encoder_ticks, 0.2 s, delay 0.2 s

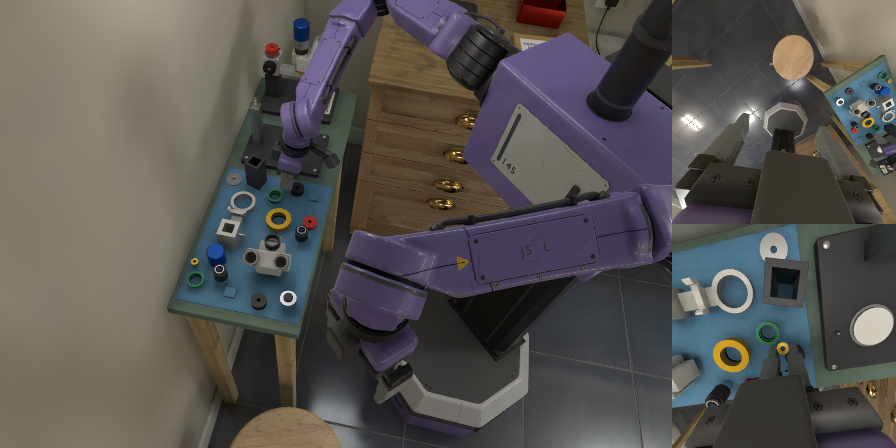R joints 122 90 32 121 -90 -79 102, 393 -410 55, 11 -10 -99, -68 -73 0, 15. L joints 144 -1 24 63 18 -101 53, 576 114 405, 0 0 -100, 0 -100 0, 94. Torso joints 788. Camera 749 259 1012, -34 -44 -83, -85 53 6
3442,3071,2416,3423,1024,1148,3212,15,3688,2039,2319,2763,2253,901,2648,94,788

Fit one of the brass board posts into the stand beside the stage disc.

3363,3368,2527,3534,837,1069,3115,0,3688,2039,2319,2763,2252,902,2647,94,787
